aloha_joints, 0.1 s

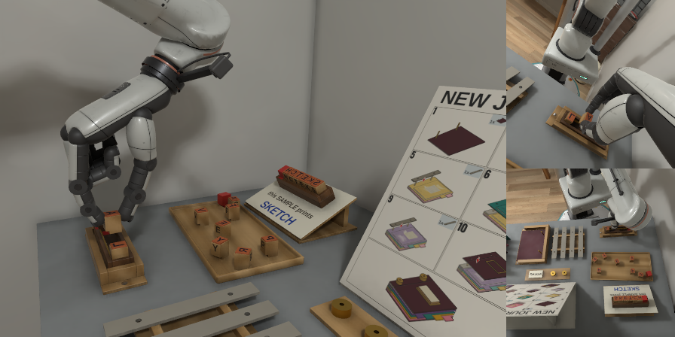R joints -3 21 89 -39 136 148, 478 44 87, -5 -1 -100, -96 29 4, 4, tips 21 49 176, 22 86 177, 9 63 89, -14 60 80, -31 59 73. Torso joints 365. Base. Camera 223 -442 295, 72 64 -27, 66 -75 2
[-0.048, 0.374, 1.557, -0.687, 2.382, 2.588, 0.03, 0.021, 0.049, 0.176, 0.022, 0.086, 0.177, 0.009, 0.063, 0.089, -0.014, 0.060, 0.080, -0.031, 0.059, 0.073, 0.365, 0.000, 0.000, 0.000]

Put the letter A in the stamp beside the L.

[-0.032, 0.365, 1.587, -0.606, 2.324, 2.664, 0.00, 0.023, 0.070, 0.169, 0.026, 0.067, 0.170, 0.009, 0.063, 0.089, -0.014, 0.060, 0.079, -0.030, 0.059, 0.073, 0.365, 0.000, 0.000, 0.000]
